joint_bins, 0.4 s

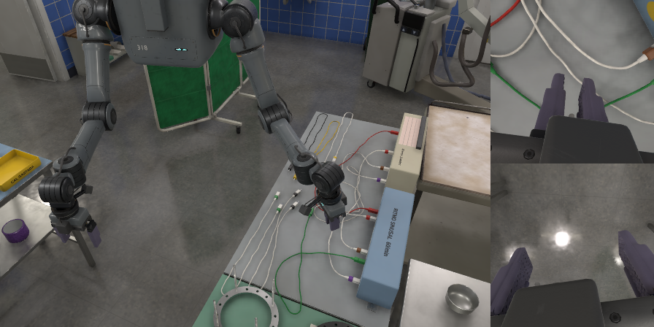R joints 29 -5 -10 67 3 -96 8, 585 -149 101, 0 0 -100, 0 -100 0, 94. L joints 6 19 25 83 25 -98 66, 384 593 86, -9 17 -98, 88 48 0, 18. Torso joints 591. Base. Camera 1197 503 996, -75 -17 -65, -19 98 -3

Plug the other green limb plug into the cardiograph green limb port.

128 128 128 128 128 128 128 255 110 126 125 148 156 109 164 50 128 128 128 128
